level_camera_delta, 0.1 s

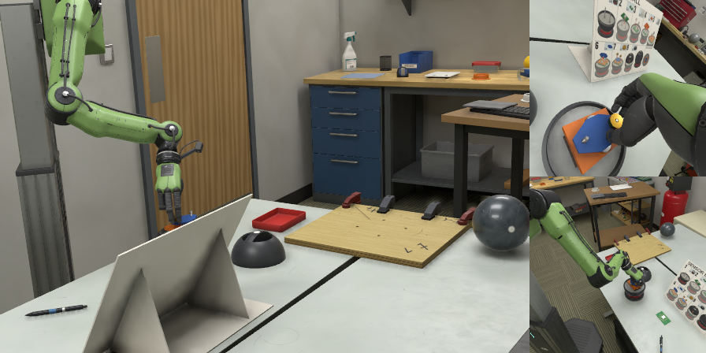R -261 562 1784, 3 100 -2, -1 -2 -100, 30, tips 15 24 124, 24 69 125, 6 69 125, -10 40 66. Base. Camera 1446, -1 25 97, 100 5 0

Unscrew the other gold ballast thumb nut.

R500499500495549493492t500504500i500497500m500496500r500500499 B500500500
